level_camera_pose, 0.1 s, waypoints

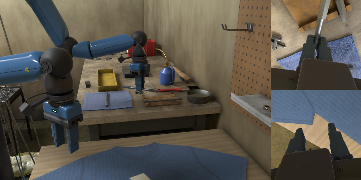R -195 357 592, -2 100 1, 82 2 -57, 44. L 11 382 1113, 0 100 0, -46 0 -89, 10. Base. Camera 450, -1 33 94, 100 3 0
R451589398498600501582502443044 L503595528500600500454500411010 B500500500

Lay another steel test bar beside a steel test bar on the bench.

R451589398498600501582502442044 L497596529500600500440500420000
